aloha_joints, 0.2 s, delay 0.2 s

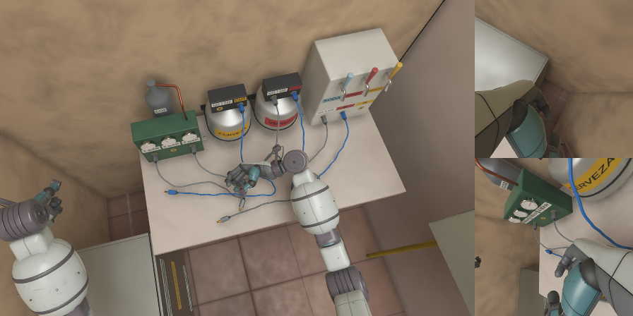R joints 30 25 4 82 86 -90 51, 672 -253 158, -25 97 -5, 74 17 -65, 17, tips 24 32 133, 25 85 136, 9 54 93. L joints 61 12 -12 80 17 -107 143, 896 231 304, 68 -44 -58, 28 -58 77, 16, tips 24 -32 133, 25 -84 135, 9 -54 93. Torso joints 561. Base. Camera 395 -121 1243, 32 -18 -93, -50 -86 0
[1.066, 0.215, -0.204, 1.391, 0.304, -1.871, 2.490, 0.14, 0.024, -0.032, 0.133, 0.025, -0.084, 0.135, 0.009, -0.054, 0.093, 0.527, 0.444, 0.077, 1.437, 1.506, -1.567, 0.887, 0.14, 0.024, 0.032, 0.133, 0.025, 0.085, 0.136, 0.009, 0.054, 0.093, 0.561, 0.000, 0.000, 0.000]

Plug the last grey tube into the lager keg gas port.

[1.065, 0.215, -0.203, 1.391, 0.304, -1.871, 2.489, 0.14, 0.024, -0.032, 0.133, 0.025, -0.084, 0.135, 0.009, -0.054, 0.093, 0.601, 0.450, 0.039, 1.266, 1.553, -1.645, 0.479, 0.14, 0.024, 0.032, 0.133, 0.025, 0.085, 0.136, 0.009, 0.054, 0.092, 0.561, 0.000, 0.000, 0.000]
